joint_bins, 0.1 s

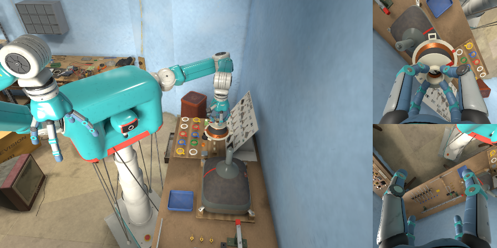R joints 133 68 -86 87 133 -113 -7, 365 -245 1418, 0 0 -100, 48 88 0, 126, tips 0 -73 123, 72 0 123, 0 72 123, -72 0 123. L joints 50 90 -32 127 -76 98 -73, 332 371 1138, 0 0 -100, -57 -82 0, 30, tips 0 22 122, 22 0 122, 0 -21 122, -21 0 122. Torso joints 538. Base. Camera 894 -271 1806, -61 48 -63, 63 78 -1

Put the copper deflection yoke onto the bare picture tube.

128 128 128 127 128 128 127 255 128 128 128 128 128 128 128 128 128 128 128 128 135 115 123 117 121 136 127 30 128 128 128 128 128 128 128 128 128 128 128 128 128 128 128 128
